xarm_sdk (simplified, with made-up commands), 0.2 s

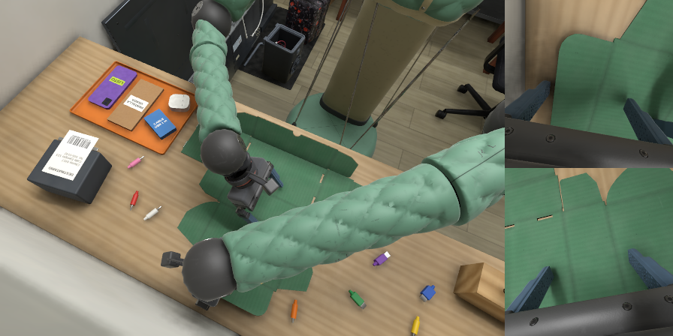R 798 -42 18, -7 55 -83, 99 12 0, 110. L 989 -50 24, -6 -1 -100, -99 -11 6, 108. Base. Camera 1015 1 677, -38 -17 -91, -52 85 6
right.set_servo_cartesian([798.5, -41.9, 18.0, -180.0, -33.8, 96.8])
right.set_gripper_position(849)
left.set_servo_cartesian([988.6, -49.8, 23.8, 176.8, 0.0, -83.5])
left.set_gripper_position(837)
base.move(0.0, 0.0, 0.0)

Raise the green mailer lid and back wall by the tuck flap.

right.set_servo_cartesian([798.1, -41.5, 4.5, -180.2, -32.9, 96.7])
right.set_gripper_position(850)
left.set_servo_cartesian([980.6, -55.3, 20.9, 177.1, 0.1, -83.5])
base.move(0.0, 0.1, 0.0)
